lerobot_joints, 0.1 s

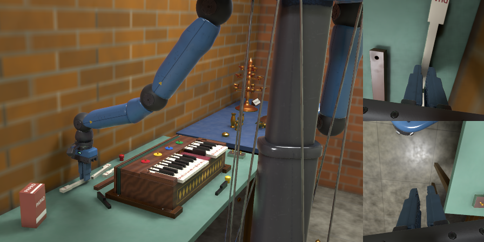R joints -10 -3 114 0 -112 24, 405 -158 186, 0 0 -100, 24 97 0, 15. L joints 66 27 46 0 -73 -99, 275 664 28, 0 0 -100, 54 84 0, 10. Torso joints 785. Base. Camera -1197 371 677, 96 -5 -27, -4 -100 4
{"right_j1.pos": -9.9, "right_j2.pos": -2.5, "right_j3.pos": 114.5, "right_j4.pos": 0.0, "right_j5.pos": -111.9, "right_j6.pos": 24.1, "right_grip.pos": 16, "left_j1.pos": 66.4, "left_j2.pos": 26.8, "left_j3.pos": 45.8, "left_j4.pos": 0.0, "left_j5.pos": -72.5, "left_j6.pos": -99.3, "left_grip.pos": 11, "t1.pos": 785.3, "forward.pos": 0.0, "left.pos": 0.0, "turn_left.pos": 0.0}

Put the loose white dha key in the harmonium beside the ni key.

{"right_j1.pos": -9.9, "right_j2.pos": -2.6, "right_j3.pos": 114.5, "right_j4.pos": 0.1, "right_j5.pos": -111.9, "right_j6.pos": 24.0, "right_grip.pos": 16, "left_j1.pos": 65.9, "left_j2.pos": 23.0, "left_j3.pos": 56.5, "left_j4.pos": 0.0, "left_j5.pos": -79.4, "left_j6.pos": -96.7, "left_grip.pos": 0, "t1.pos": 785.3, "forward.pos": 0.0, "left.pos": 0.0, "turn_left.pos": 0.0}
